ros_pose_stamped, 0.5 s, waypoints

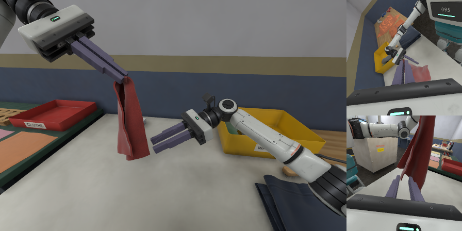R 476 54 187, -30 90 -32, 95 32 0, 31. L 482 128 397, -7 -77 -63, -79 43 -43, 4. Base. Head 0 29. Camera 161 0 462, 88 0 -48, 0 -100 0
right_pose: {position: {x: 0.4761, y: 0.0537, z: 0.1873}, orientation: {x: -0.474, y: -0.659, z: -0.344, w: 0.473}}
right_gripper: {position: 0.0310}
left_pose: {position: {x: 0.4819, y: 0.1279, z: 0.3972}, orientation: {x: 0.387, y: -0.815, z: 0.371, w: 0.220}}
left_gripper: {position: 0.0045}
base: {forward: 0.0000, left: 0.0000, turn_left: 0.000}
head: {pan: 0.000, tilt: 0.499}

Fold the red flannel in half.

right_pose: {position: {x: 0.4659, y: 0.0819, z: 0.1797}, orientation: {x: -0.475, y: -0.657, z: -0.344, w: 0.473}}
right_gripper: {position: 0.0316}
left_pose: {position: {x: 0.4823, y: 0.1276, z: 0.3975}, orientation: {x: 0.388, y: -0.814, z: 0.371, w: 0.219}}
left_gripper: {position: 0.0056}
head: {pan: 0.002, tilt: 0.499}
